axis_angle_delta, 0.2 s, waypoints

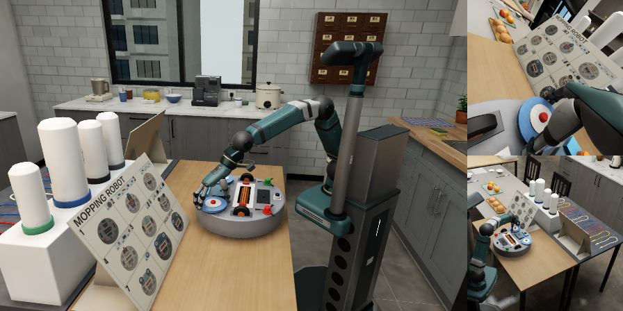R 138 622 957, -3 3 -100, 19 98 2, 96, tips 16 -8 124, 25 103 125, 6 104 126. Base. Camera -623 1101 1495, 75 -55 -37, -59 -81 2

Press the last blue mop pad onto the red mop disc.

position: 0.0 0.0 4.0; rotation: -0.39 -0.56 0.73 0.9; thumb: 0.0 -0.4 -0.1; index: -0.1 0.1 0.0; middle: 0.0 0.1 -0.1
base: 0.0 0.0 0.0
